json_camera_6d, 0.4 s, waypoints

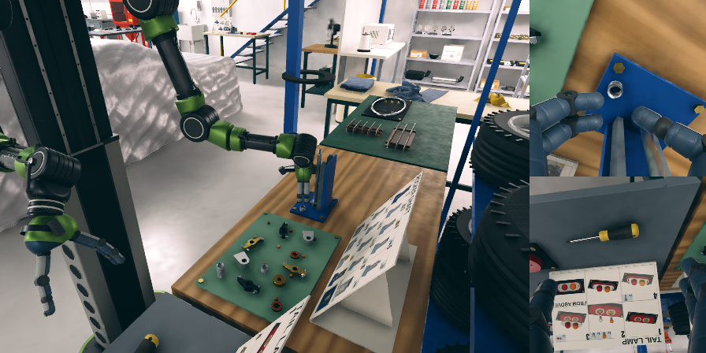R -357 207 649, 49 86 16, 50 -43 75, 126, tips 0 -75 146, 12 74 147, -12 74 147. L 137 77 1163, 4 87 48, 12 -49 87, 27, tips 0 23 130, 12 -21 131, -12 -21 130. Base. Camera 1581, 1 -87 -49
{"right": {"position": [-0.357, 0.207, 0.649], "rotation": [-0.711, 0.290, 0.640, 0.503, -0.425, 0.752], "gripper": 0.126, "thumb": [0.000, -0.075, 0.146], "index": [0.012, 0.074, 0.147], "middle": [-0.012, 0.074, 0.147]}, "left": {"position": [0.137, 0.077, 1.163], "rotation": [-0.991, -0.023, 0.129, 0.124, -0.486, 0.865], "gripper": 0.027, "thumb": [0.000, 0.023, 0.130], "index": [0.012, -0.021, 0.131], "middle": [-0.012, -0.021, 0.130]}, "base": [0.000, 0.000, 0.000]}

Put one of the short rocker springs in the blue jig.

{"right": {"position": [-0.358, 0.207, 0.649], "rotation": [-0.711, 0.291, 0.641, 0.503, -0.426, 0.752], "gripper": 0.126, "thumb": [0.000, -0.075, 0.146], "index": [0.012, 0.074, 0.147], "middle": [-0.012, 0.074, 0.147]}, "left": {"position": [0.137, 0.116, 1.182], "rotation": [-0.994, -0.005, 0.108, 0.097, -0.484, 0.870], "gripper": 0.027, "thumb": [0.000, 0.023, 0.130], "index": [0.012, -0.022, 0.131], "middle": [-0.012, -0.021, 0.130]}, "base": [0.000, 0.000, 0.000]}
